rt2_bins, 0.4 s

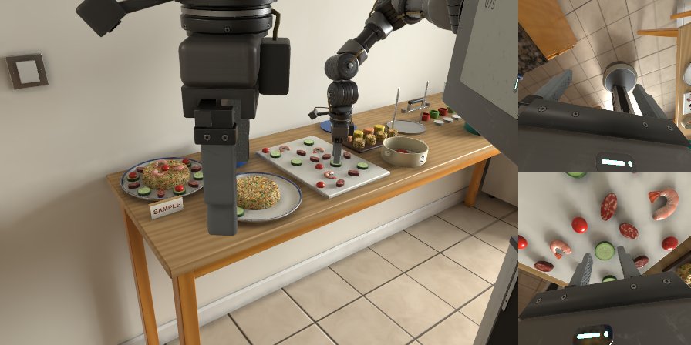R 281 -531 44, 0 0 -100, -6 -100 0, 46. L 514 370 441, 0 0 -100, 0 -100 0, 110. Camera 477 669 604, 4 -89 -46, -100 -5 1

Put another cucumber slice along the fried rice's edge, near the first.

0 128 128 117 127 128 128 156 128 128 128 128 128 128 0
